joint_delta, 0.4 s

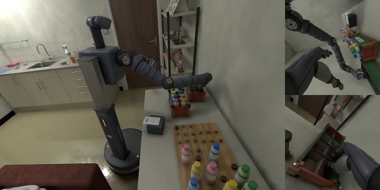R joints -6 56 35 51 87 -73 -73, 368 -703 884, 8 3 -100, 96 27 9, 0, tips 15 38 123, 24 51 125, 6 51 125, -10 43 56, -22 42 51. L joints 74 -13 -95 54 -14 59 11, 387 -333 1074, -4 -96 -28, 98 1 -18, 96, tips 15 12 123, 21 -106 124, 4 -106 125, -13 -107 122, -28 -104 102. Torso joints 772. Base. Camera -756 -765 1572, 73 42 -54, 42 -90 -13

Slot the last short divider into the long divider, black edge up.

R499498500501497504500500t501506498i499497499m499497498r500499500l500500501 L500499500499500501500500 B500500500
